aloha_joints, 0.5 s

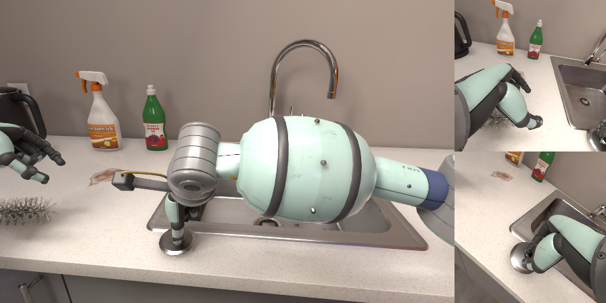R joints 96 7 -83 102 -119 84 -96, 489 138 938, -3 13 -99, 97 24 0, 6, tips 15 31 124, 16 60 125, 6 44 72, -10 40 63. L joints 142 89 -119 113 98 -58 60, 506 370 1047, 20 -64 -74, -95 -32 2, 36, tips 15 -11 124, 15 -82 125, 6 -43 74, -10 -40 66. Torso joints 260. Camera 139 10 1243, 92 10 -38, 11 -99 0
[2.481, 1.549, -2.068, 1.972, 1.713, -1.006, 1.039, 0.38, 0.015, -0.011, 0.124, 0.015, -0.082, 0.125, 0.006, -0.043, 0.074, -0.010, -0.040, 0.066, 1.683, 0.124, -1.442, 1.783, -2.072, 1.474, -1.668, 0.06, 0.015, 0.031, 0.124, 0.016, 0.060, 0.125, 0.006, 0.044, 0.072, -0.010, 0.040, 0.063, 0.260]

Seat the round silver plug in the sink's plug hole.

[2.481, 1.546, -2.069, 1.972, 1.713, -1.005, 1.041, 0.38, 0.015, -0.012, 0.124, 0.015, -0.082, 0.126, 0.006, -0.044, 0.074, -0.010, -0.040, 0.065, 1.749, 0.168, -1.392, 1.664, -1.987, 1.489, -1.782, 0.00, 0.016, 0.044, 0.120, 0.017, 0.047, 0.120, 0.006, 0.044, 0.066, -0.010, 0.041, 0.058, 0.260]
